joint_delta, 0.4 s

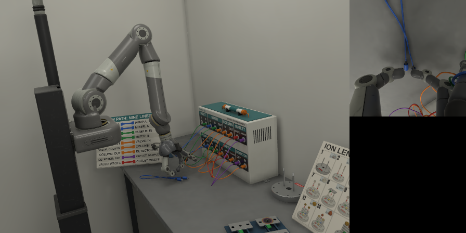R joints -19 45 -22 141 -30 -17 13, 403 -57 42, 14 -12 -98, 87 48 7, 13, tips 0 -19 158, 30 124 157, 0 17 160, -30 125 157. Torso joints 960. Base. Camera -117 -1414 689, 36 90 -25, 91 -39 -11

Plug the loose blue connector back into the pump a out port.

R480559491489534440488490t500504498i500496504m500494497r500496503
